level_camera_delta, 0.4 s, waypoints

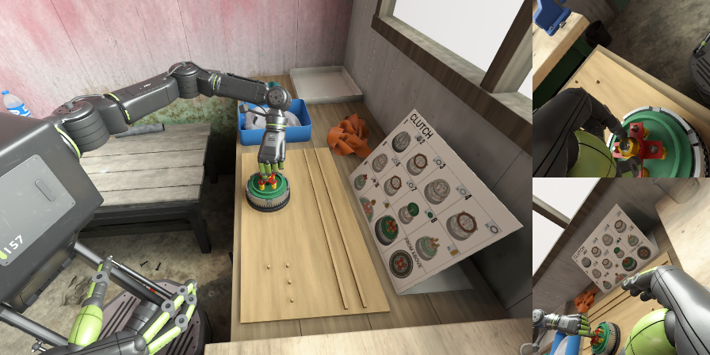R -175 344 170, 13 11 98, 96 24 -16, 96, tips 15 -12 123, 21 106 124, 4 106 125, -13 107 122, -28 104 102. L -17 563 612, 1 100 1, 25 -1 97, 14, tips 19 -27 124, 15 -65 126, 6 -45 63, -10 -43 57, -22 -41 52. Base. Camera 1477, -3 69 73, 100 4 0

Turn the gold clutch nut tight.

R499500501500500500500 L499500502499412499501t497500500i500498500m500502506r500501506l500502504 B500500500
